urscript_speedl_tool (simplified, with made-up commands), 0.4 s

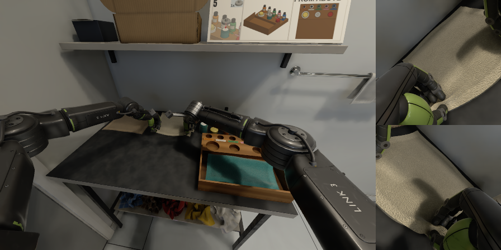R -5 428 531, -5 100 3, -8 -3 100, 11, tips 16 39 121, 20 62 124, 4 68 125, -13 64 122, -28 66 109. L -177 428 555, 8 100 0, -37 3 -93, 9, tips 16 -40 121, 21 -62 124, 4 -66 125, -13 -65 122, -27 -66 109. Base. Head 8 35. Camera 444, 0 58 81, 100 0 0

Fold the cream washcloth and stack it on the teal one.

right: speedl(in_tool([0.000, -0.001, -0.001, 0.00, 0.00, 0.00]), a=5)
right: rq_move(172)
right: set_thumb([-0.002, -0.033, 0.005])
right: set_index([0.003, 0.016, 0.002])
right: set_middle([0.000, 0.003, 0.001])
right: set_ring([0.000, 0.011, 0.000])
right: set_little([0.000, 0.009, 0.000])
left: speedl(in_tool([0.001, 0.001, 0.000, 0.00, 0.00, 0.00]), a=5)
left: rq_move(174)
left: set_thumb([-0.003, 0.032, 0.007])
left: set_index([0.000, -0.016, 0.004])
left: set_middle([0.000, -0.009, 0.003])
left: set_ring([0.000, -0.013, 0.000])
left: set_little([0.000, -0.009, 0.000])
set_base([0.000, 0.000, 0.000])
set_head([0.00, 0.00])
